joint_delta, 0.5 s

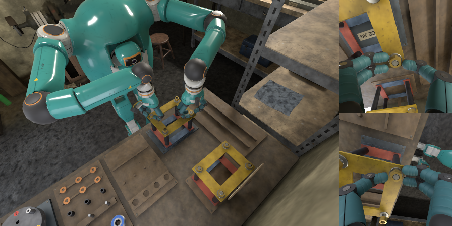R joints 86 46 -68 111 86 -92 -114, 402 -75 128, 0 0 -100, -96 -28 0, 23, tips 0 -21 130, 12 19 130, -12 20 131. L joints 92 40 -73 86 -92 88 136, 503 65 128, 1 -1 -100, 33 94 0, 23, tips 0 20 129, 12 -19 130, -12 -19 130. Torso joints 476. Base. Camera 794 -251 705, -49 34 -80, 62 79 -5

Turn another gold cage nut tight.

R500500499499500501472490t500505500i500495500m500495500 L499500500500500500500491t500495500i500505500m500504500
